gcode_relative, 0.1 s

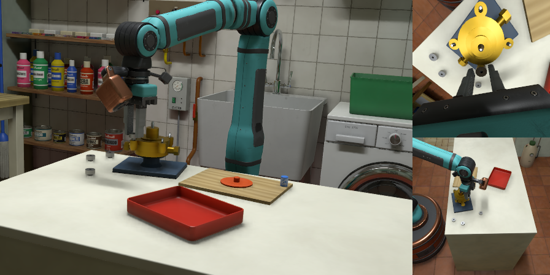R 576 -30 104, 0 0 -100, 17 99 0, 31. Camera 1495 763 351, -83 -52 -21, -54 84 6

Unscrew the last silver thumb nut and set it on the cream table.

G91 G1 X0.0 Y0.0 Z0.0 A0.1 B0.0 C-12.1 S30.6
